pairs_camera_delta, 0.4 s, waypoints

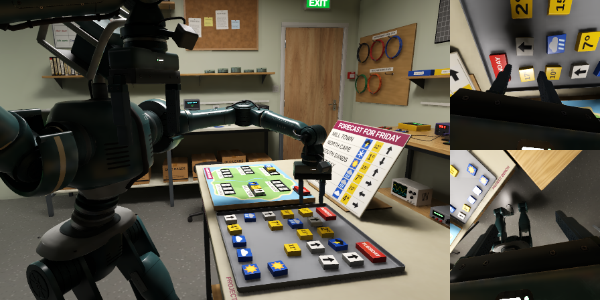R -116 -31 459, 2 98 22, -40 21 -89, 110. L 276 159 924, 3 98 21, -99 0 15, 50. Base. Camera 433, -2 -98 -22

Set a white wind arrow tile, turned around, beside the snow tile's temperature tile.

R: position x=+0 y=+0 z=+0 | L: position x=+4 y=+28 z=-30 rotation rx=-0.6 ry=-11.5 rz=-2.5
